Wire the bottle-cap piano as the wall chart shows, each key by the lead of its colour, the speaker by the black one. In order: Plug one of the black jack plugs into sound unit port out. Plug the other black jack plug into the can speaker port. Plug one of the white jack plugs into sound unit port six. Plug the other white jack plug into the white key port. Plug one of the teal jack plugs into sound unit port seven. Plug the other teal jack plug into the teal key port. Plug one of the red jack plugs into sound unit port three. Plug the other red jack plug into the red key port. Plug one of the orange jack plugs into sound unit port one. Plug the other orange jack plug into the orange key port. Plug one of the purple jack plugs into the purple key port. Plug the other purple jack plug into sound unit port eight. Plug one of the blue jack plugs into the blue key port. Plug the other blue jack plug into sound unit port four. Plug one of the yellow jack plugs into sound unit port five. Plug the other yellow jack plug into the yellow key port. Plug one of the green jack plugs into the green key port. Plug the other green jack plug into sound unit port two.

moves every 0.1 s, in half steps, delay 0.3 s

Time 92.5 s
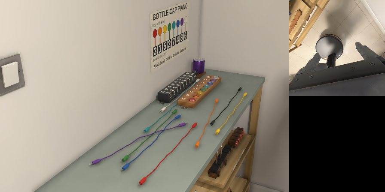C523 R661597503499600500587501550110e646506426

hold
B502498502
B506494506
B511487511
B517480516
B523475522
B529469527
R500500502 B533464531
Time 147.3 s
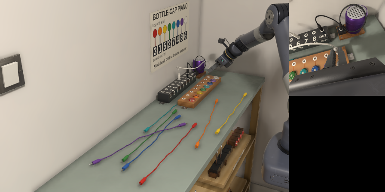C523 R583646667439571536550499587011e632560575

R498498498
hold
R498498498
hold
hold
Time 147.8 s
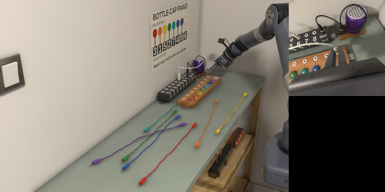C523 R582646667439571536550499587011e632560575

R500500498
R500502498
R502508500
R502512500
R502514500
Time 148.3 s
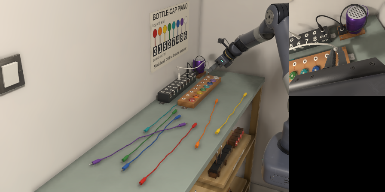C523 R582646667439571536550499586011e632560575

R500518498
R500524498
R500528498
R500530498500500500500
R500530498
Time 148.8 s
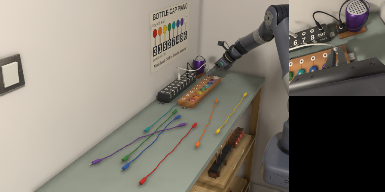C523 R582650667439571537550499586011e632561577

hold
R500514498
R500504498
R500498498
hold
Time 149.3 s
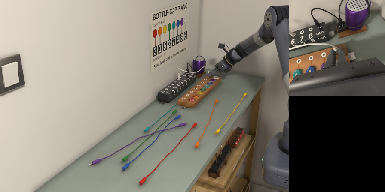C523 R582652667438569538550498586011e632563578

hold
R500498498500500500510
R500498498500500500509
hold
hold
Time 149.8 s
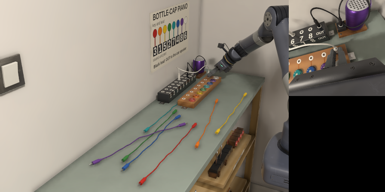C523 R582652667439570537550499586011e632562578

hold
hold
R519474487501496496500
R535450478502494492500
R540438473503490484500
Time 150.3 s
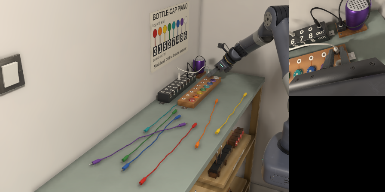C523 R582652667439570537550499586020e632562578

R536438473504486478500
R524444470507484475500
R511454464508482471500
R496472450506480469500
R482486439506478469500
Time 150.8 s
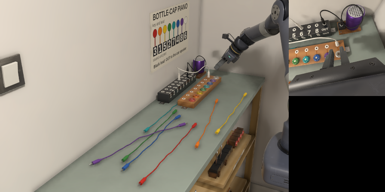C523 R591638662446577534542489590020e635555569

R471496431508480469500
R466498428508480469500
R466500428508480471500
R465502430506480471500
R465502430506480469500
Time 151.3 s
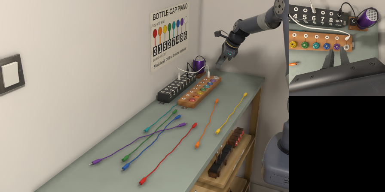C523 R587633646463587532518473595020e632547555

R466502428506478469500
R466500428508478471500
R465500430508480471500
R465500430506480469500
R463500429506480469500
